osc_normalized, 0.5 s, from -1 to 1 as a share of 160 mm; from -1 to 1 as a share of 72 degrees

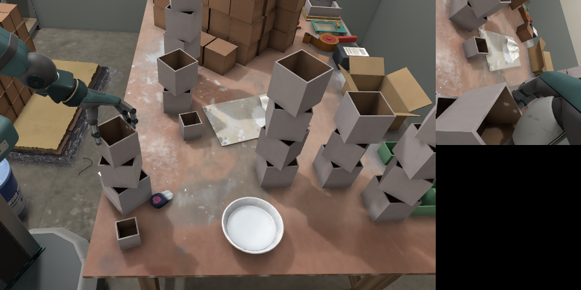R 385 290 1084, 33 -15 -93, 36 93 -3, 79, tips 16 0 126, 21 94 126, 4 94 126. Base. Camera 831 -154 1709, -23 63 -74, 91 42 8

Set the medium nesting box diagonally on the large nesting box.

[0.000, 0.004, -0.013, -0.002, -0.001, 0.002, -0.33, 0.000, 0.000, 0.000, 0.000, 0.000, 0.000, 0.000, 0.000, 0.000, 0.000, 0.000, 0.000]
